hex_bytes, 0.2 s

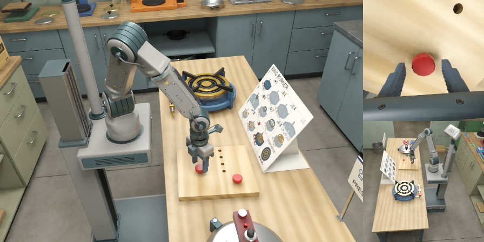R 31 857 842, 0 100 0, 58 0 -81, 54. Base. Camera 922, -3 60 80, 100 5 0

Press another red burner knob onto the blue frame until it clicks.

7F68018A4800800800814800800800
